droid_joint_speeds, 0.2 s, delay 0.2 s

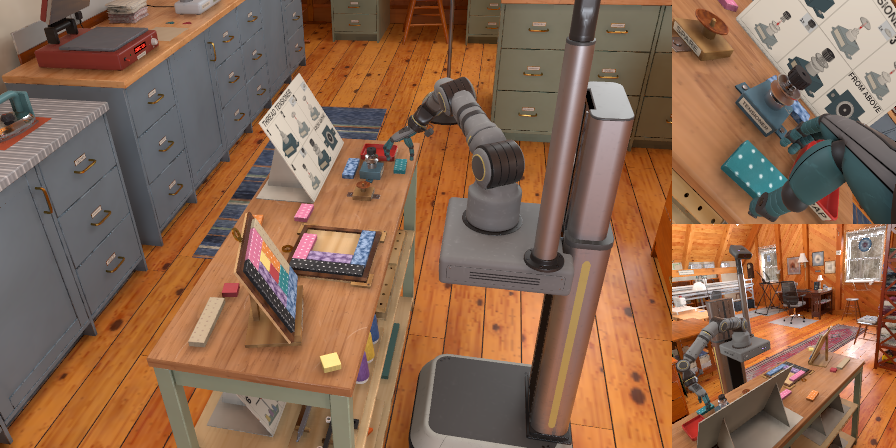R joints 60 66 -15 58 60 58 -102, 364 -474 822, 0 0 -100, 100 5 0, 64, tips 12 1 105, 18 78 105, 3 78 105. Torso joints 548. Base. Camera 103 1377 1796, 22 -81 -55, -97 -23 -5

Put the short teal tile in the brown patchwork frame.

[0.03, 0.14, 0.04, -0.06, 0.03, -0.07, -0.07, 0.32, 0.000, 0.000, 0.000, 0.000, 0.000, 0.000, 0.000, -0.005, 0.000, 0.000, 0.000, 0.000, 0.00]
